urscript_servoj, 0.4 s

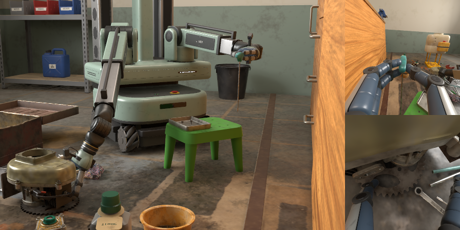R joints 27 64 260 -37 -53 163, 594 -584 24, 1 -54 -84, -99 -14 8, 126, tips 0 -62 149, 12 102 130, -12 102 130. L joints 15 83 51 93 -65 -8, 658 103 469, 64 -77 0, -77 -64 0, 5, tips 0 13 145, 12 -10 145, -12 -8 146. Torso joints 18. Camera 1989 -900 585, -87 45 -21, 46 89 0
servoj([0.4788, 1.1151, 0.260, -0.6409, -0.9285, 2.8428]) # right
rq_move(0) # right
set_thumb([0.000, -0.062, 0.149]) # right
set_index([0.012, 0.102, 0.130]) # right
set_middle([-0.012, 0.102, 0.130]) # right
servoj([0.2591, 1.4445, 0.051, 1.6314, -1.1352, -0.1399]) # left
rq_move(245) # left
set_thumb([0.000, 0.013, 0.145]) # left
set_index([0.012, -0.010, 0.145]) # left
set_middle([-0.012, -0.008, 0.146]) # left
set_torso([0.018])

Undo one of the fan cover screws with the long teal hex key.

servoj([0.4477, 1.1056, 0.266, -0.6364, -0.9454, 2.7813]) # right
set_thumb([0.000, -0.085, 0.140]) # right
set_index([0.012, 0.101, 0.130]) # right
set_middle([-0.012, 0.102, 0.129]) # right
servoj([0.2576, 1.4460, 0.051, 1.6302, -1.1340, -0.1381]) # left
rq_move(255) # left
set_thumb([0.000, -0.004, 0.137]) # left
set_index([0.012, 0.006, 0.137]) # left
set_middle([-0.012, 0.007, 0.138]) # left
